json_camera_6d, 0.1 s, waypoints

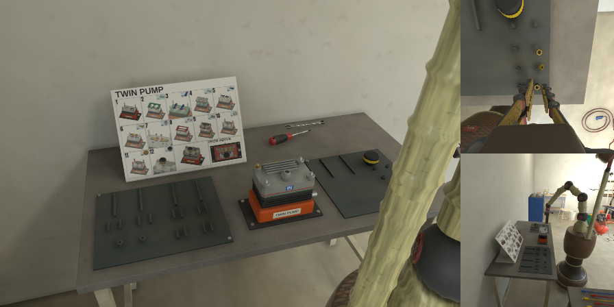R 586 86 1118, -2 81 58, 96 -15 23, 19. Base. Camera 1582, 0 -81 -59
{"arm": {"position": [0.586, 0.086, 1.118], "rotation": [-0.272, -0.564, 0.780, 0.962, -0.145, 0.230], "gripper": 0.019}, "base": [0.000, 0.000, 0.000]}

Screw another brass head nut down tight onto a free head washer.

{"arm": {"position": [0.585, 0.090, 1.121], "rotation": [-0.269, -0.565, 0.780, 0.963, -0.151, 0.223], "gripper": 0.019}, "base": [0.000, 0.000, 0.000]}
